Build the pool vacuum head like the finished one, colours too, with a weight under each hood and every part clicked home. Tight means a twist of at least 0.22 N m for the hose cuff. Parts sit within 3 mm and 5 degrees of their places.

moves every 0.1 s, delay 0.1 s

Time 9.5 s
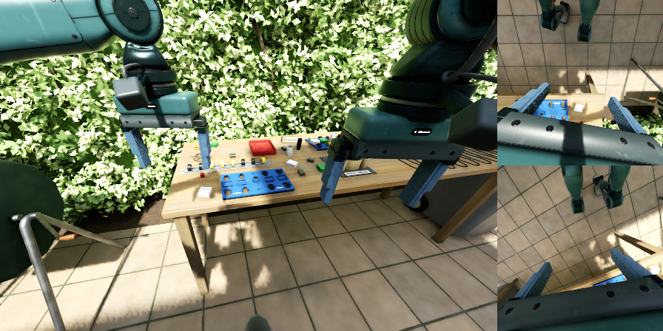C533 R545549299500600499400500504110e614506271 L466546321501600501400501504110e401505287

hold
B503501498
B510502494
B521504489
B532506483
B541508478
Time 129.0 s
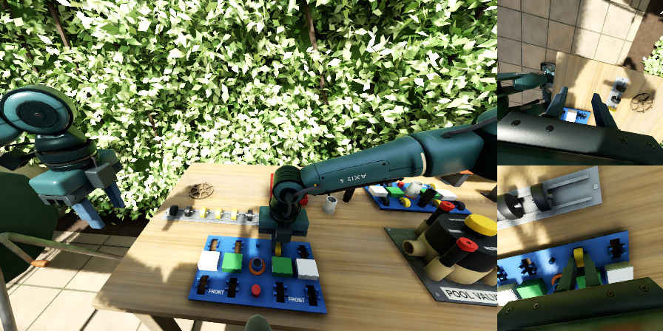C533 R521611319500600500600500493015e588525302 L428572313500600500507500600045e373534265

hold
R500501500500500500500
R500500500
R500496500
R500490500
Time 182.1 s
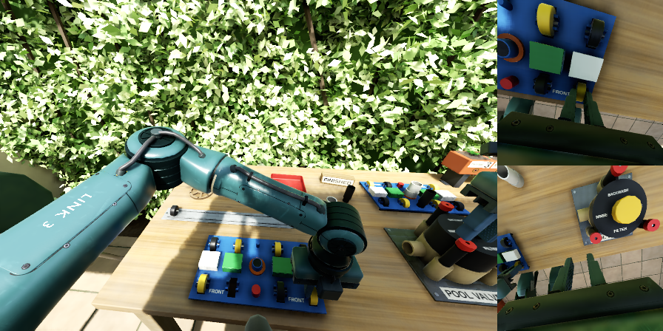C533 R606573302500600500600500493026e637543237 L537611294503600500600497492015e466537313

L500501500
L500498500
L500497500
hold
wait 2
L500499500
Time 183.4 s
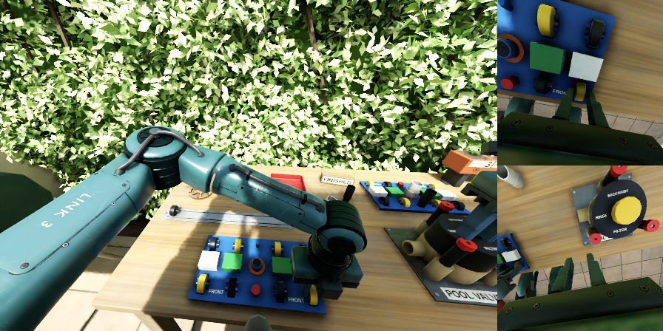C533 R606573302500600500600500493026e637543237 L536610294503600500600497492026e465537313

L500491500
L497489502
L492490505500500500508
L480491512
L468491519
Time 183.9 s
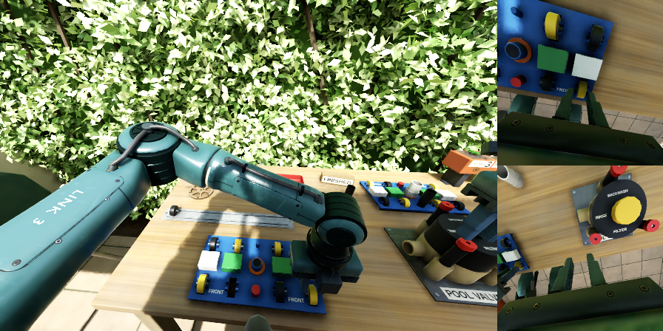C533 R606573302500600500600500493026e636543237 L535606295503600500600497492026e462535313

L460492524e456491504
L457493526500499501500
L455494527
L455496528
L454497528
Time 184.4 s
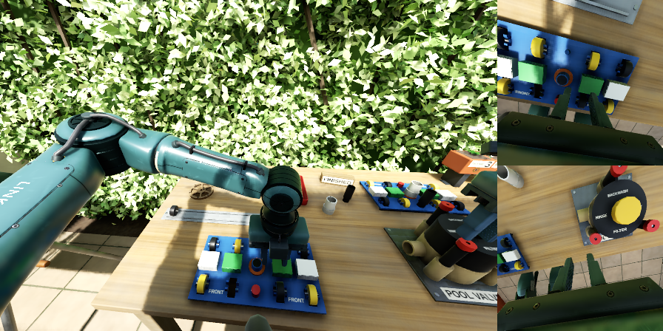C533 R606573302500600500600500493026e636543237 L513602307503600500600498493034e439532314

L455497527500500501500e457497490
L456498527
L456499527
L455500527
L455501527500500501500
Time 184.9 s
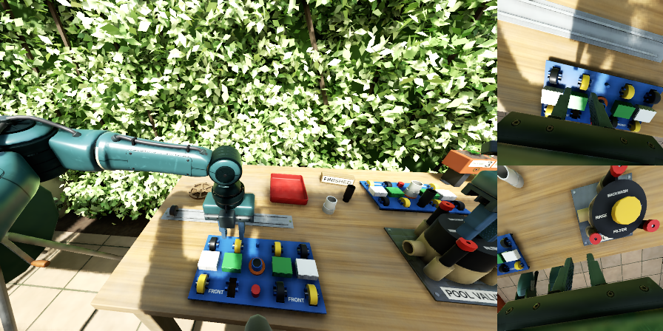C533 R606573302500600500600500493026e636543237 L488600322502600500600498493034e415532309

L455502527e472502485
L455503528500499501500e475502485
L455504527e478504486
L454505527
L456505527
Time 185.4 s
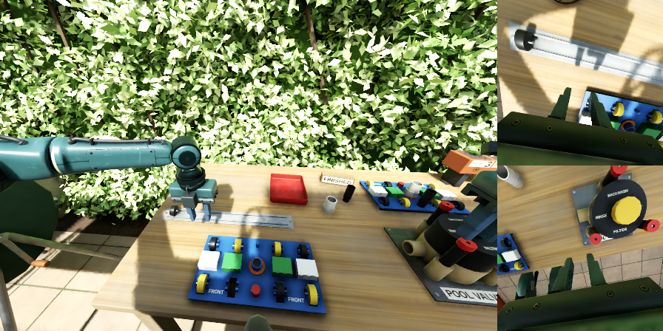C533 R606573302500600500600500493026e636543237 L463601337501600500600499494034e399535300

L456506527500500501500
L457506526
L462505523e493502494
L473502516
L485500510
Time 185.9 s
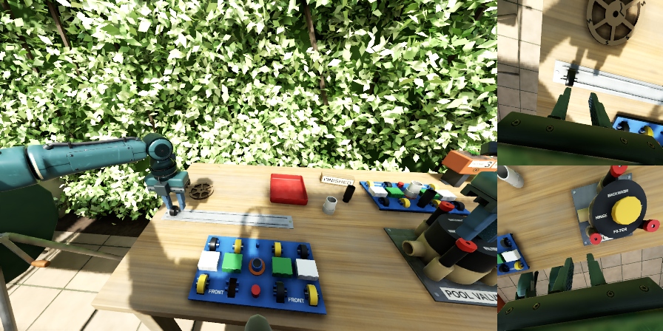C533 R606573302500600500600500493026e637543237 L440604351501600499600499494034e392538295

L494500504
L499500501
L500500500
hold
L500501500500500501500
L501505501501500504500
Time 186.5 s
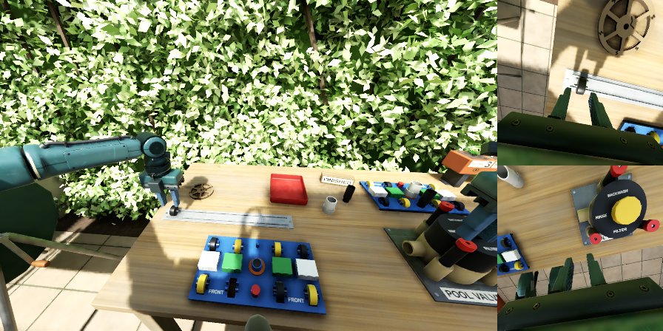C533 R606573302500600500600500493026e637543237 L436605354500600500600499494034e392539294

L502509502501500506500
L502510502
L501509501
L500507500
L500504500
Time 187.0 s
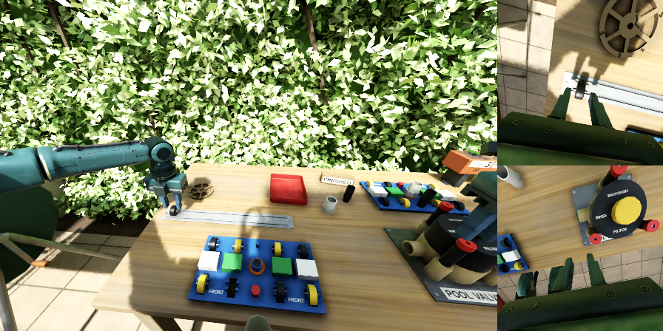C533 R606573302500600500600500493026e637543237 L436609354495600501600505494034e394539297

L500502500
hold
hold
L500500500500500500466
hold
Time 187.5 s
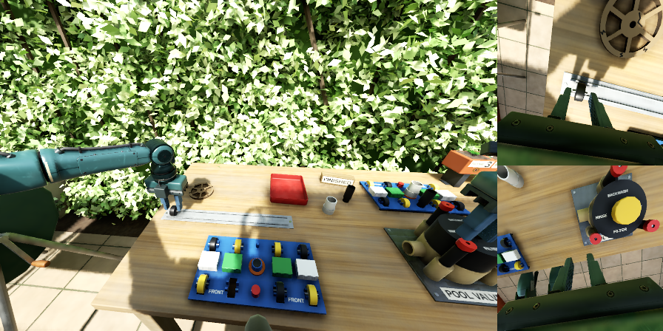C533 R606573302500600500600500493026e637543237 L436610354495600501600505494034e394540297

hold
hold
hold
hold
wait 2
L500493500
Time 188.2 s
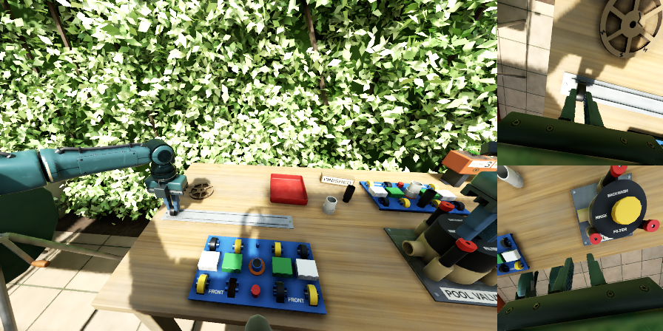C533 R606573302500600500600500493026e637543237 L436610354495600501600505494015e394540297

L500486500
L502478498
L506473494
L514475486e499485496
L522481477
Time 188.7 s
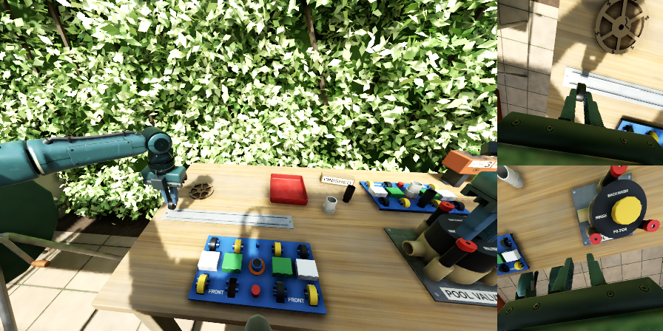C533 R606573302500600500600500493026e637543237 L438599352495600501600505494015e393537296

L528488470
L532492466499500499500
L533494465499500498500
L534495464
L534497465500501499500
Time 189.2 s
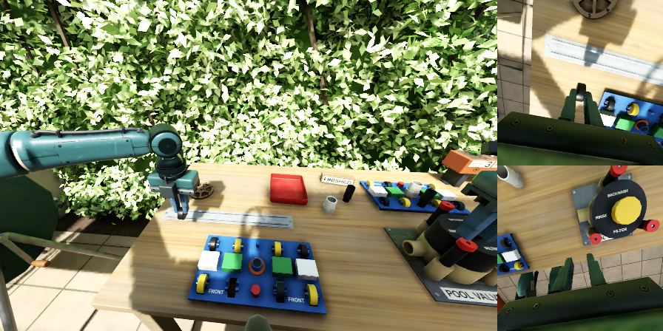C533 R606573302500600500600500493026e637543237 L455594335496600501600504494015e394532295

L534499465e512492508
L534501465499500498500e516492510
L534502466
L534503465
L533505465500501499500
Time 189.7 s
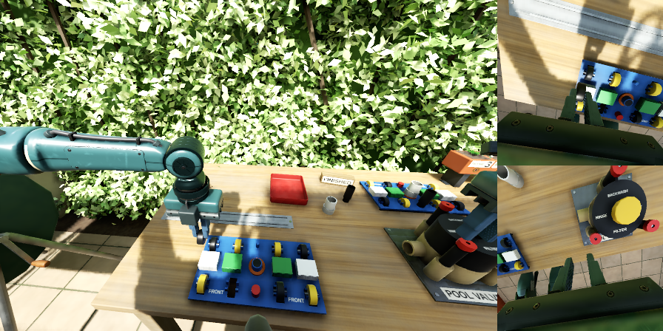C533 R606573302500600500600500493026e637543237 L474594316498600500600502493015e401529300

L533506466500501498500
L532508467e530496514
L526510472
L518511480499500499500
L510509490
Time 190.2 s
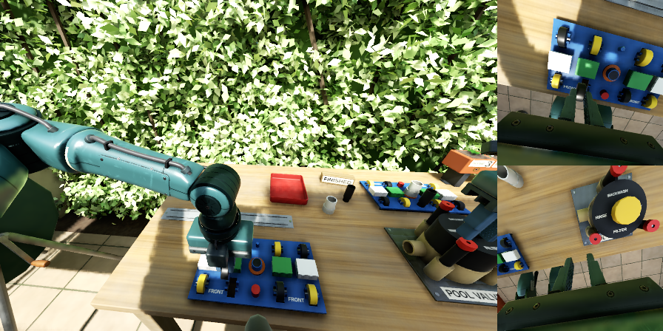C533 R605573302500600500600500493026e636543237 L490598299499600500600501492015e417527308

L504506496
hold
hold
hold
L500509501500500499500
L500517502500500498500
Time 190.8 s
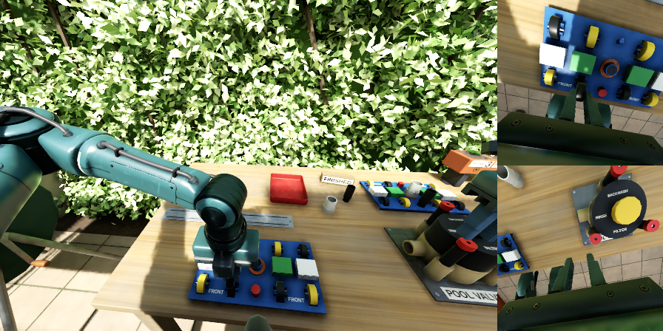C533 R606572302500600500600500493026e637543237 L492600297500600500600500492015e420529310

L500516501
L499509500
L500504499
hold
hold
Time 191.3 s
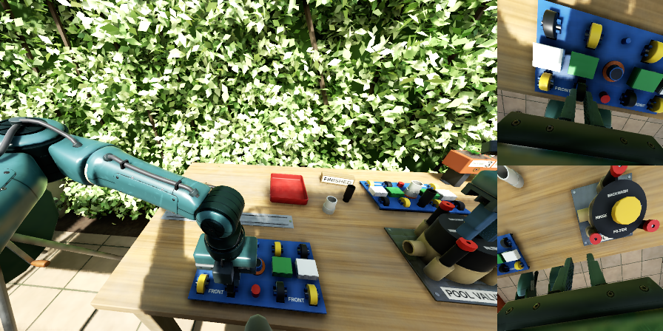C533 R606572302500600500600500493026e636543237 L491607297502600500600498492015e419533310

hold
L500503500
L500507500
L500510500
L500511500
L500510500
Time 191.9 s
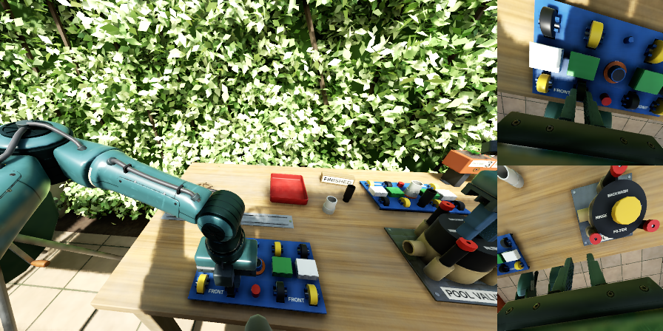C533 R606572302500600500600500493026e636543237 L492609297502600500600498492015e420534311

L500510500
L500513500
L500516500
hold
hold
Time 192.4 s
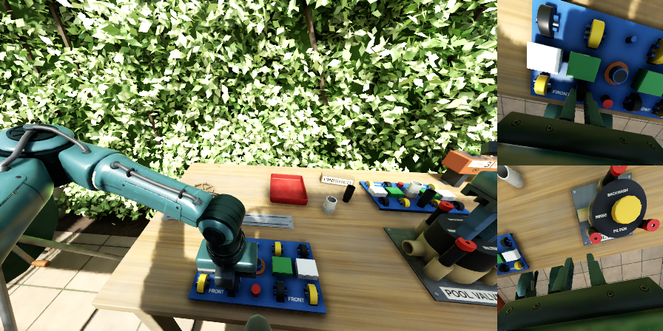C532 R606573302500600500600500493026e637543238 L492611298502600500600498492015e420535312

L500511500
L500506500
L500501500
L500498500
L500497500
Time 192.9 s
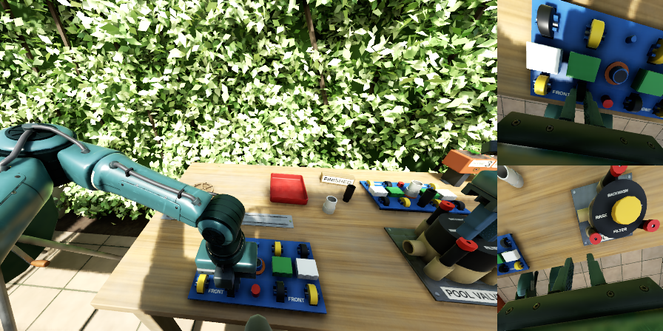C533 R606572302500600500600500493026e636543237 L492610297502600500600498492015e420535311

Le499496500
hold
hold
R498503504500498500500 L500499500
R494506510500496500526 L500500500500500500511
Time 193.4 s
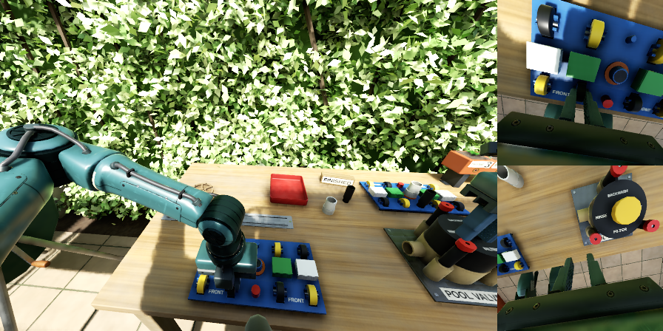C533 R605573302500600500600500493026e637543237 L492611297502600500600498492015e420535311

R488511522500492500500
R482516533500487500500 L500499500
R478519540500485500500e490474537 L500495500
R476520542500484500500e486474541 L499490500
R476520543501483500500 L496488500
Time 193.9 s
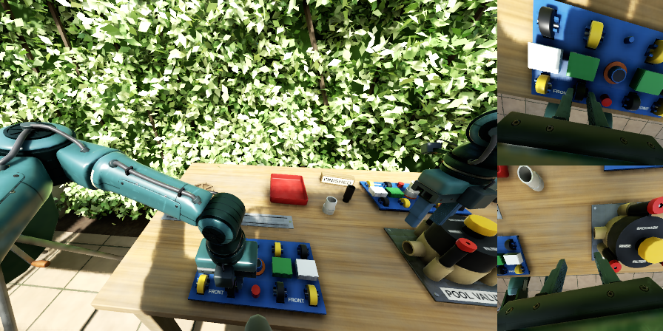C533 R597581317500600499599500514052e634533249 L492609297502600500600498492026e420534311

R476521543501483500500 L491489502
R475521543501483500500 L478489504
R475520543501483500500 L464487507e460491479
R475520544501482500500 L455483508
R475521544501482500500 L451479509500500501500
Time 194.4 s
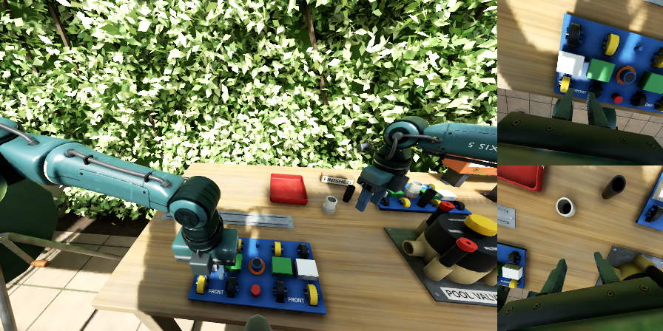C533 R583592340500600499590500544052e622527274 L480602300502600500600498492026e409530305

R477519541501484500500 L452476509
R479517536501486500500e470506532 L453474509
R485512526501490500500 L453473509
R492507515501494500500 L452473509
R497503506 L454473509
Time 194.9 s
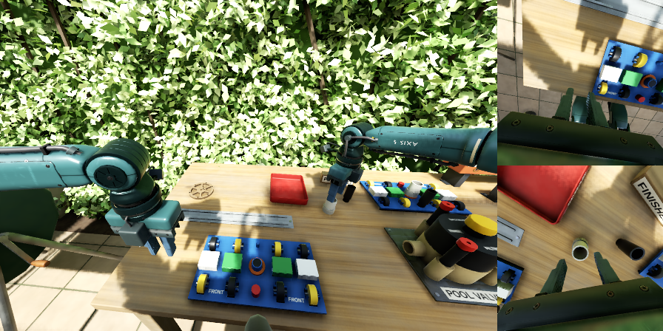C533 R572601358500600500576500565052e607530292 L454588304502600500600498492026e383530283

L454472510500499502500e480504465
L454474509
L459477508
L471484506
L485490504
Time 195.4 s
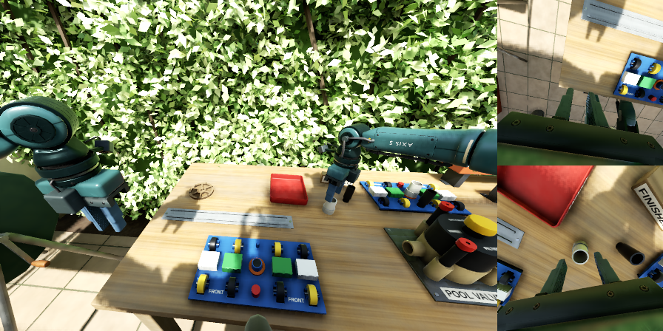C533 R572602359500600500575500566052e606531294 L430575309501600500600499493026e372535264

L494495502
hold
hold
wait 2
R501505499
R501510499
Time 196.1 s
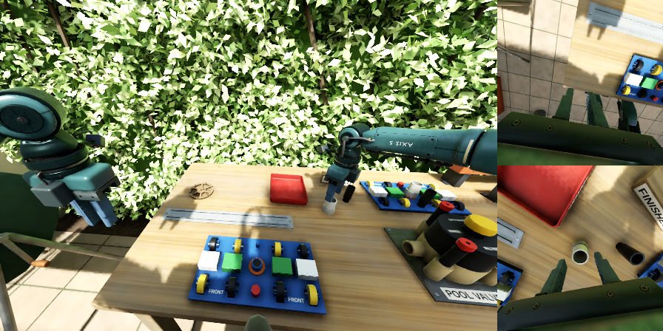C533 R572602359500600500575500566052e606530293 L427573309500600500600500493026e372535262

R501516499
R500518500
R500516500
R500512500
R500508500
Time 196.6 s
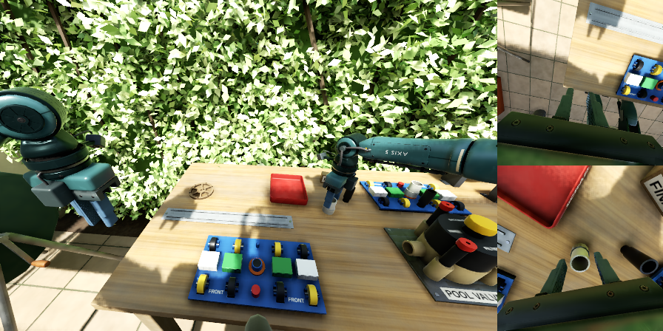C533 R572609359500600500575500566052e606534294 L427573309500600500600500493026e372535262

R500504500
R500502500
hold
R500500500499500500460
R500500500499500500460
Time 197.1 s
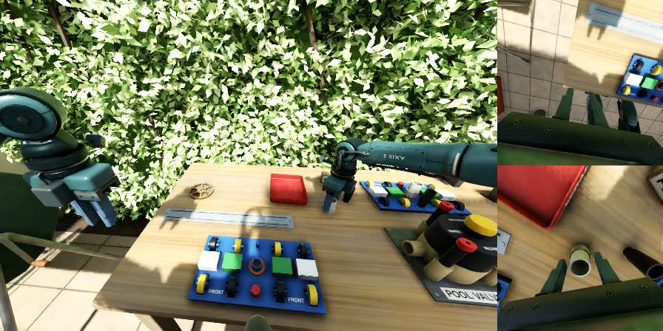C533 R572612359500600500575500566052e606535295 L427573309500600500600500493026e372535262

R500500500500499500460
hold
R500500500500500500460
R500500500500501500460
hold
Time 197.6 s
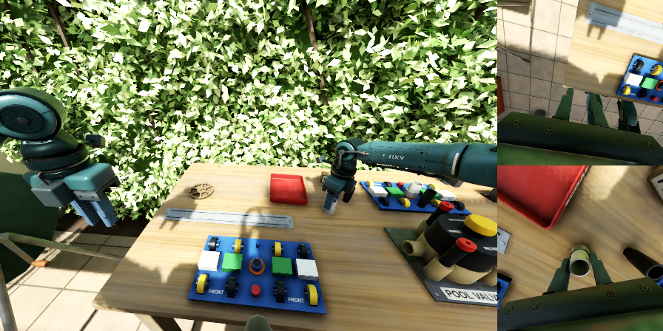C533 R572612359500600500575500567034e605535295 L427573309500600500600500493026e372535262

hold
hold
hold
R500492500
R499482500500499500500
R496472497500498500500
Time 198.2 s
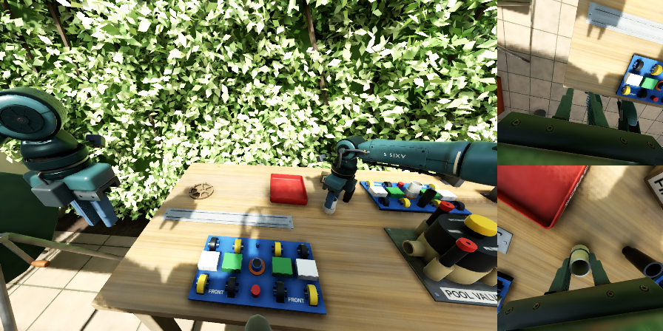C533 R572609359500600500575500566033e606535294 L427573309500600500600500493026e372535262

R491468493500497500500
R481472485500494500500
R471481478500490500500
R464488473500488500500
R460491470499487500500e496488499
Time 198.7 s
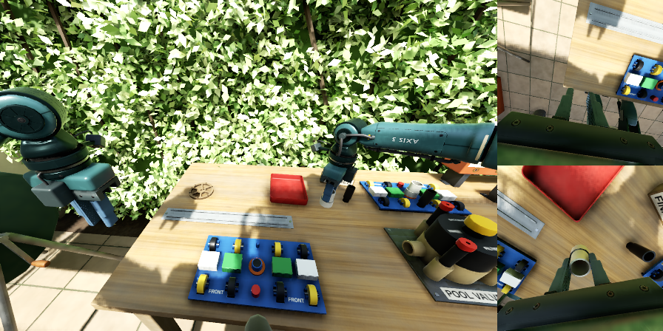C533 R562596351500600500566499575033e607528292 L427573309500600500600500493026e372535262

R459494469499487500500e493488501
R459496468500486501500e491491503
R459498469500486501500
R459499469499486500500
R459501469500486500500
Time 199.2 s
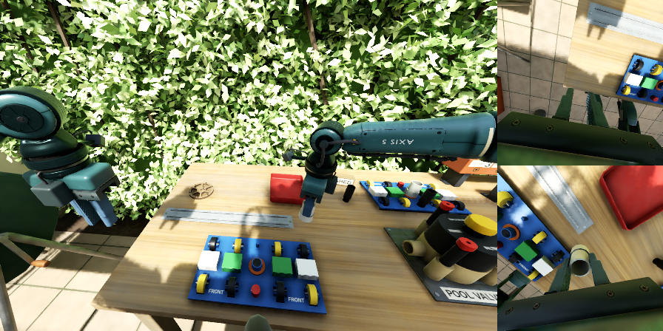C533 R540593334500600500545500589033e603522293 L427572309500600500600500493026e372535262

R459502469500486501500
R459504469500486501500
R460506469499487500500e472495513
R460508470499487500500e469494513
R462509471500487500500e468499513
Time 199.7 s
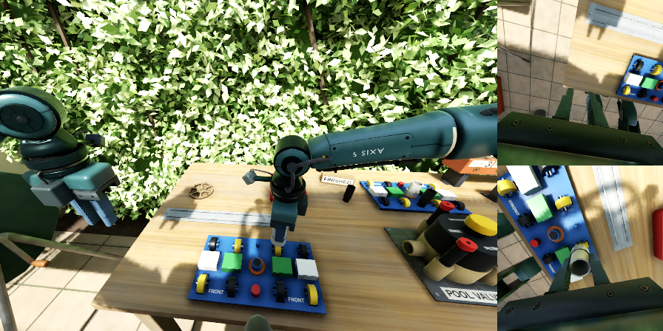C533 R518595316500600500520500598033e590520299 L427573309500600500600500493026e372535262

R470511477500490501500e474504511
R480512484500493501500
R490510493
R496508498500499500500
R500504500
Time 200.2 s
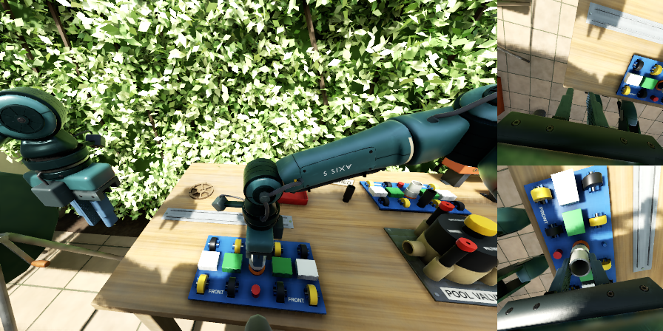C533 R506601307500600500506500600033e578521304 L427573309500600500600500493026e372535262

hold
hold
R500500501
hold
R500503501
R499506502
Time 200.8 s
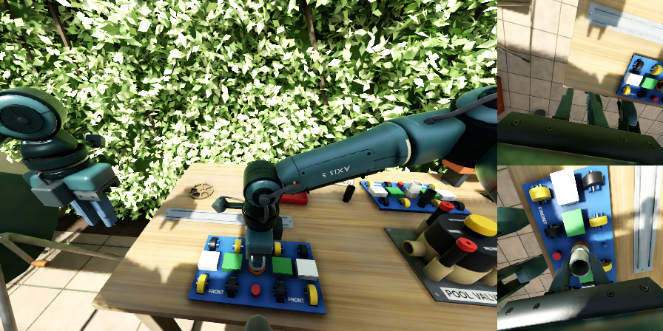C533 R506602307500600500506500600033e578521304 L427573309500600500600500493026e372535262

R499507502
R500507500
R500505500
hold
hold
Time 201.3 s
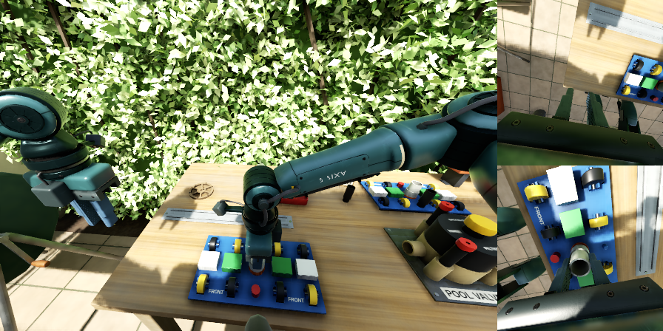C533 R506605308500600500506500600033e577523305 L427573309500600500600500493026e372535262

R500500500
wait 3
R500501500500522500506
R499501500500543500500
R499501501500550500500
R499501501500551501500e495489497
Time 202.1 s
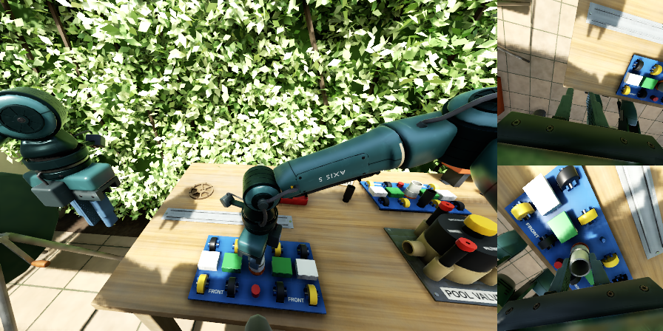C533 R506605307500600500546500589033e576522305 L427573309500600500600500493026e372535262

R500501501500552501500
R500501501500551500500
R500501501500552500500
R500501501500552501500
R500501501500552500500
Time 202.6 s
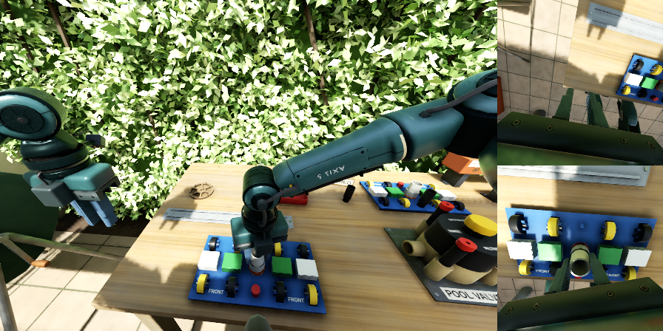C533 R506605307500600500599500513033e574517304 L427573309500600500600500493026e372535262

R500501501500552500500e492488496
R500501501500551501500
R500501501500551500500
R500501501500551500500
R500501501501548500500
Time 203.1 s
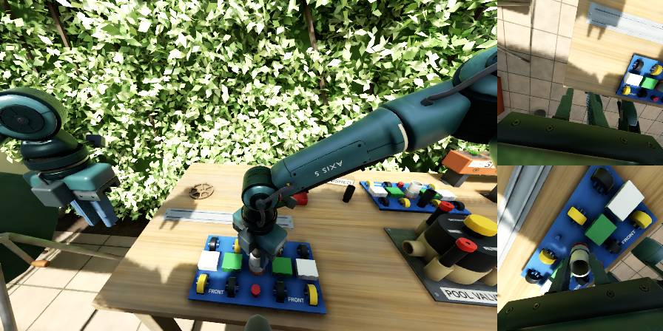C533 R506605307500600499566500425033e570511302 L427573309500600500600500493026e372535262

R500501501500530500500
R501501501500511500500
hold
hold
R500500500500500500500
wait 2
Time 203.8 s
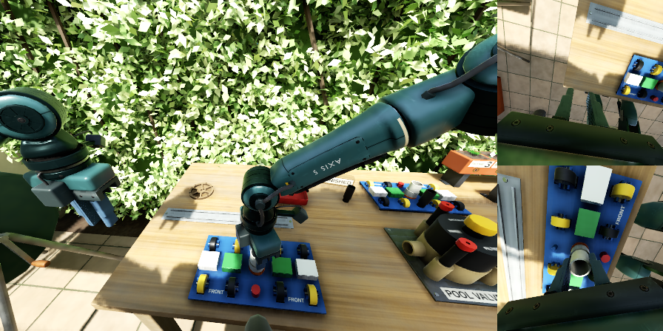C533 R506605307500600499534499406033e568508300 L427573309500600500600500493026e372535262

hold
R500500500500500500510
R500500500500500500508
hold
hold
R500500500500499500500
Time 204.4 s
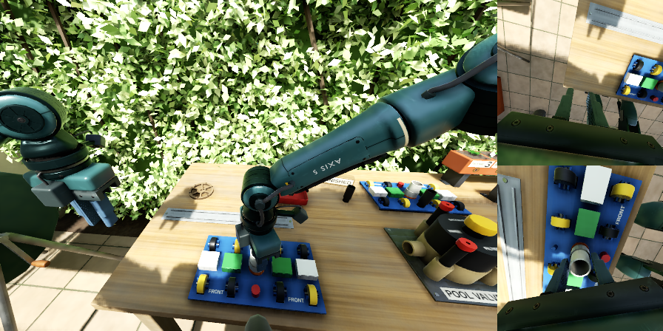C533 R506605307500600499534499406041e568508300 L427573309500600500600500493026e372535262

R501500500500493500500
R501501500500485500500
R501501500500470500500
R501500500500455500500
R500500500500448500500
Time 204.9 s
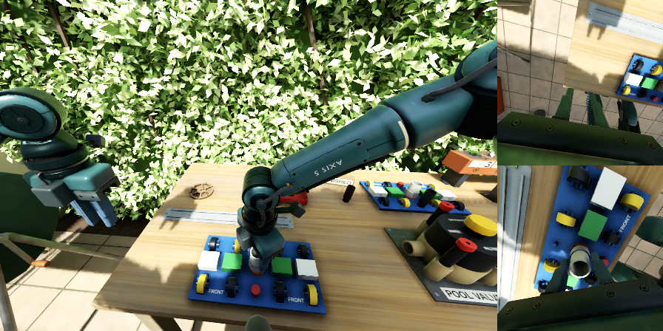C533 R506605308500600500557500418041e570510301 L427573309500600500600500493026e372535262

R500500500501446500500
R500500500501445500500
R500500500500446500500
R500501500500447499500e504509503
R500501500500445499500
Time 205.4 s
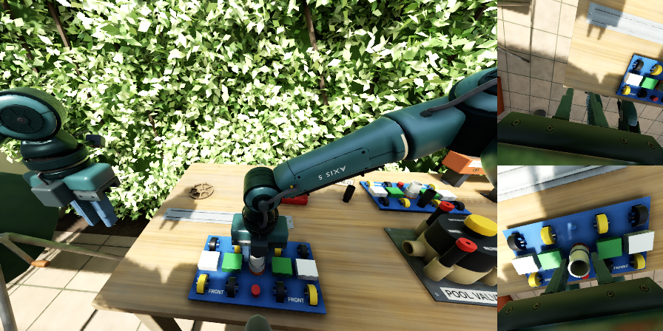C533 R506605307500600500600500504041e574517304 L427573309500600500600500493026e372535262

R500500500500445500500
R500500500500446500500 L500500500
R500500500500446500500e503507502
R500500500500446500500
R500500500500445500500
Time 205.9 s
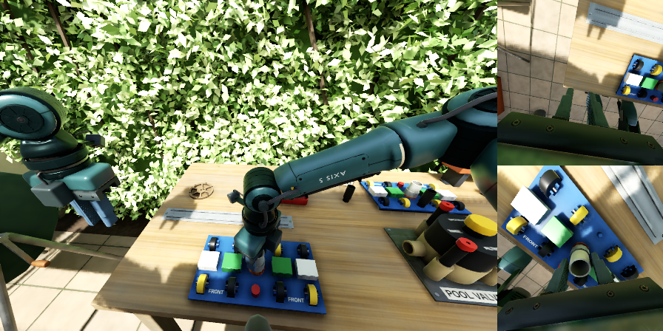C533 R506605307500600500548500588041e577522305 L427573309500600500600500493026e372535262

R500500500500445499500
R500500500500446499500
R501500500500446500500e502506501
R500500500500446500500
R500500500500446500500
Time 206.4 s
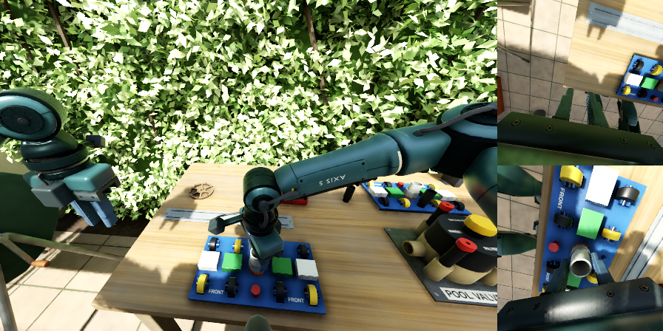C533 R506605307500600500441500581041e578527306 L427573309500600500600500493026e372535262

R500501500500446500500
R500500500500446500500e501503500
R500500500500445499500
R500500500500445499500
R500500500500446500500
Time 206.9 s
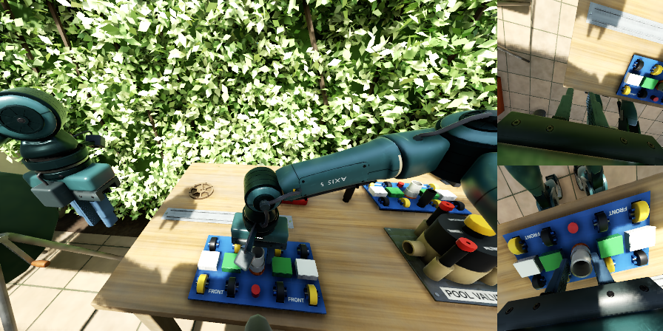C533 R506605307500600500400500501041e579529306 L427573309500600500600500493026e372535262

R500500500500446500500
R500500500500446499500e500503501
R500500500500447499500
R500500500500463500500
R500500500500485500500
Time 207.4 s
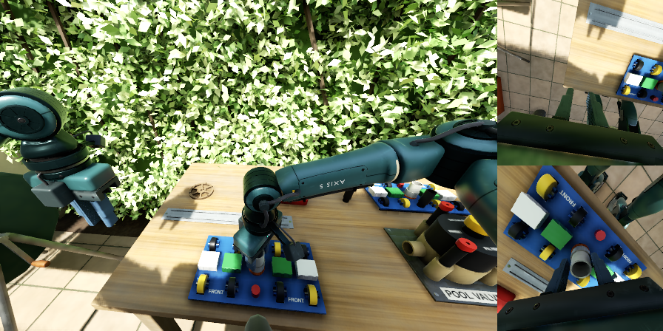C533 R506605307500600500446500416041e580533307 L427573309500600500600500493026e372535262

hold
R500500500500500500489
hold
hold
hold
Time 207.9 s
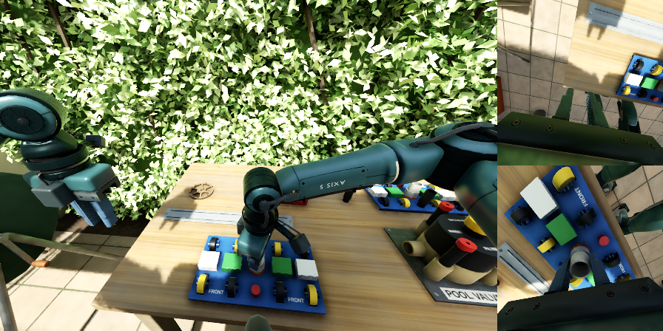C533 R506605307500600500458500409034e580533307 L427573309500600500600500493026e372535262

hold
R500500500500500500496
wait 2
R500501500500523500500
R500501500500545500500e500493499
R500501501500552500500
R501501501500552500500
R501501501500552501500
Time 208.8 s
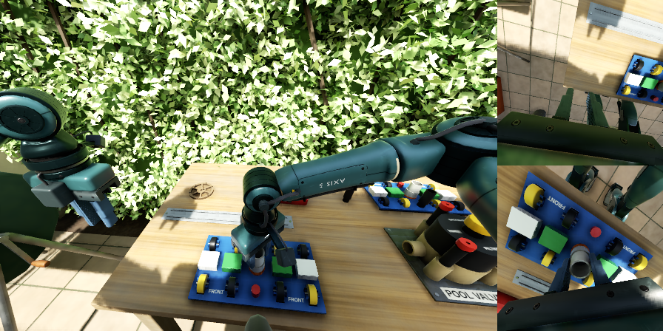C533 R506605307500600500418500443033e579531307 L427573309500600500600500493026e372535262

R501501501500552500500
R501501501501553500500e499493499
R501501501501554500500
R502500501500553500500
R502500501500553500500e499492498
